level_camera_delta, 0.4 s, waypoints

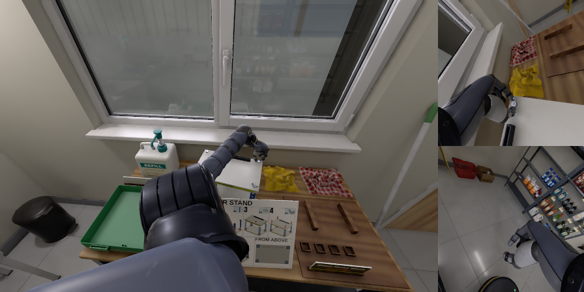R 543 490 -19, 0 100 -1, 43 -1 -90, 7, tips 15 31 125, 16 62 125, 6 44 75, -9 41 66, -21 39 59. L 218 617 640, 1 100 -1, -94 0 -34, 3, tips 8 -33 123, 17 -58 124, 6 -44 74, -10 -40 66, -22 -39 60. Base. Head 72 39. Camera 830, 0 63 78, 100 0 0

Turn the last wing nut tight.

R499500500500500500501t500500500i500500500m500500500r500500499l500500500 L500500500500499500498t503499500i498500501m500500501r500500500l500500500 B500500500 E499500
